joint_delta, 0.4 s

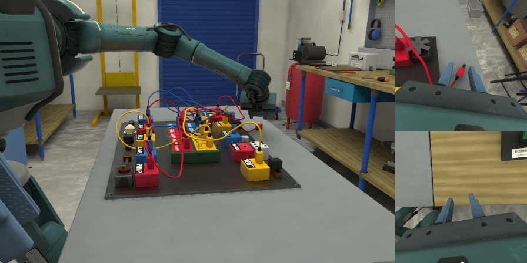R joints 145 110 -117 129 -86 95 0, 330 -401 202, 38 17 -91, 42 -91 0, 36. L joints 89 51 -117 61 -129 76 109, 549 602 54, 7 76 -64, 100 -10 -1, 36. Torso joints 400. Base. Camera 486 -611 336, -12 95 -27, 99 12 0

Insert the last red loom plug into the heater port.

R500499499500500500500500 L486494503483505484499497 B500500500
